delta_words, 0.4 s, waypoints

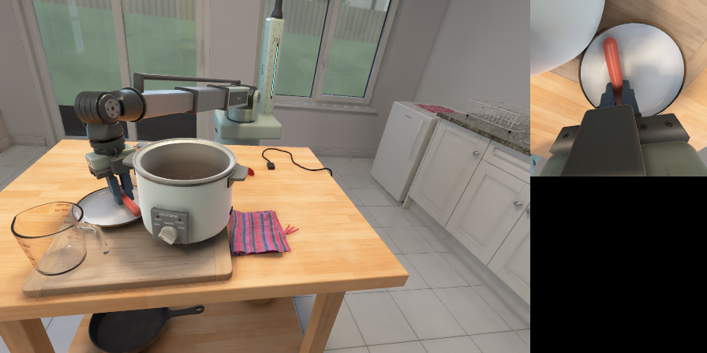R -304 408 576, 13 99 -4, -68 6 -73, 16. Camera 1343, 5 48 88, 99 -11 0

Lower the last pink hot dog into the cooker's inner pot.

R left 45 up 148 away 1 tipaway 1 ccw 1 tipleft 2 close 1
